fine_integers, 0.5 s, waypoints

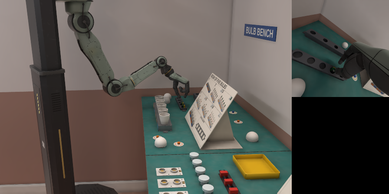R 686 -100 76, 6 -5 -100, 80 -60 8, 7, tips 20 37 149, 21 75 150, 8 53 90, -13 48 80. Base. Camera -460 -1529 593, 50 82 -28, 85 -53 -2
68615,-10034,7599,27485,13750,520,728,1950,3730,14853,2087,7463,14988,820,5272,8964,-1345,4809,7959,0,0,0

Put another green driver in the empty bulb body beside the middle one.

68620,-10112,4666,27552,13784,429,749,1966,3760,14835,2071,7489,14991,787,5257,8884,-1356,4834,7882,-1,2,6
